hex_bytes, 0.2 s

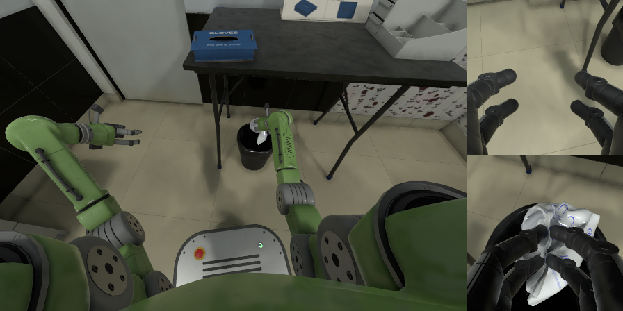R 148 634 632, -15 74 66, 98 0 22, 0, tips 19 -4 148, 18 11 148, -18 7 148, -18 -8 148. L -404 463 409, 22 73 64, 95 0 -32, 60, tips 18 38 146, 18 -38 147, -18 -38 147, -18 38 147. Base. Head -7 56. Camera 1014, 0 83 56, 100 0 0

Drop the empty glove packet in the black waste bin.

71C81D93D7F47A180FFFF800800800800800800800800800800800800800800800800800800861800800800800800800800800800800800800800800800800800
